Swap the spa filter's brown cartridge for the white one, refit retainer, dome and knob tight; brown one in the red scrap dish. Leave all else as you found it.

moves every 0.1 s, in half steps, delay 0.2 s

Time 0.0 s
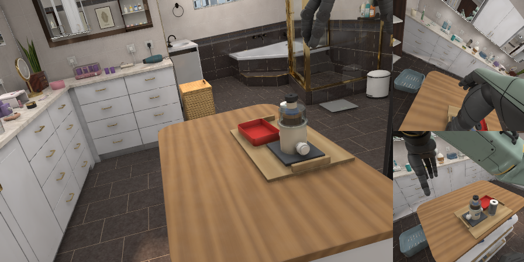C523 R573520386500600500401500517115t519487648i527625649m505626650r484626645e633504454

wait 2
R500502500e501496504
Re502490506
Re505484509
Re505482512
Re505478512
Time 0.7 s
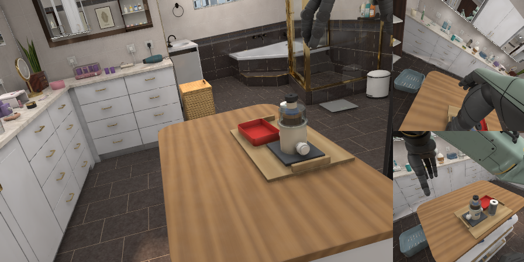C523 R573520386500600500401500517115t519487648i527625649m505626650r484626645e634502455

Re505478512
Re504478510
R501500501e504482510
Re504484507
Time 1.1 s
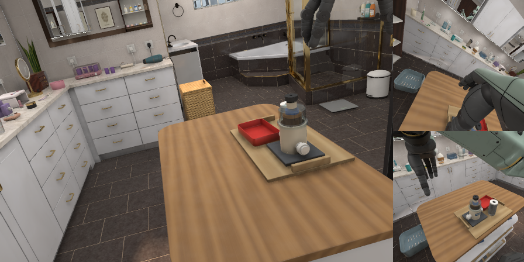C523 R573520386500600500401500517115t519487648i527625649m505626650r484626645e635497458

R500498500
hold
hold
hold
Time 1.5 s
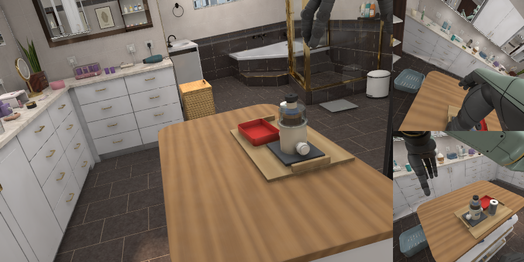C523 R573520386500600500401500517115t519487648i527625649m505626650r484626645e635495458

hold
Rr500499500
Ri501500500m501500500r500479501
Ri503500500m502500500r500444487
Rm503500500r502426452
Rr503448440
